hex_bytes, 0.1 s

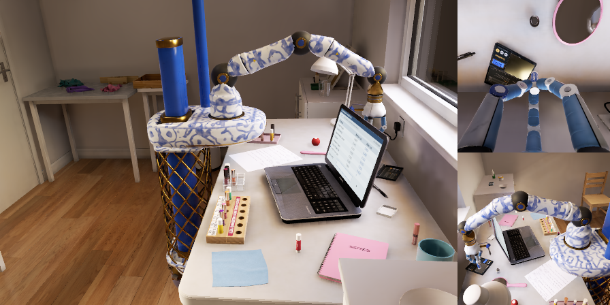R 569 565 1514, 1 100 -1, 61 0 79, 10, tips 0 -12 146, 12 7 146, -12 7 147. Base. Camera 695, -2 37 93, 100 5 0

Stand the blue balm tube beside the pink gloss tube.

9008837E4800800800FFF800800800800800800800800800800800800
